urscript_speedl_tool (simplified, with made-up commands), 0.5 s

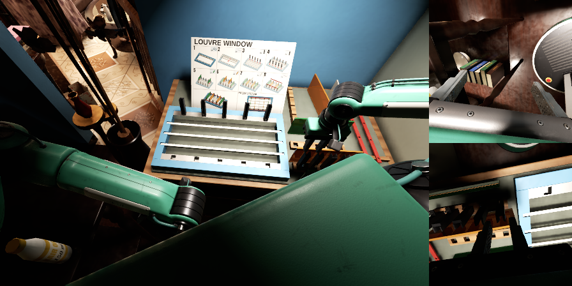R 320 557 361, 0 100 -1, -100 0 10, 29. L -160 622 125, -48 87 -3, 82 44 -36, 110. Base. Head -24 55. Camera 713, 0 83 56, 100 0 0

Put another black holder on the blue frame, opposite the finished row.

right: speedl(in_tool([-0.002, 0.000, 0.060, 0.00, 0.00, 0.00]), a=5)
right: rq_move(187)
left: speedl(in_tool([-0.001, 0.000, 0.000, 0.00, 0.00, 0.00]), a=5)
left: rq_move(0)
set_base([0.000, 0.000, 0.000])
set_head([0.00, 0.00])
